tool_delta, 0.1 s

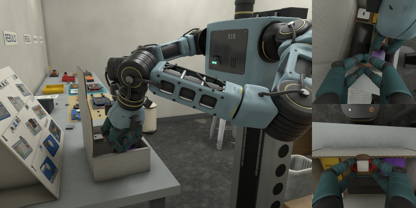R -97 297 671, 1 100 0, 39 0 -92, 36, tips 19 -27 131, 19 26 131, -19 27 131, -19 -27 131. L -95 252 569, -27 88 39, 83 1 56, 0, tips 19 5 131, 19 -8 130, -19 -7 130, -19 6 129. Base. Camera 1166, 0 26 97, 100 0 0

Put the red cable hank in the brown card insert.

R498500502500500500497t499502500i500498500m500497500r500502500 L499500503499500500500t500498499i500503498m500502500r500497499
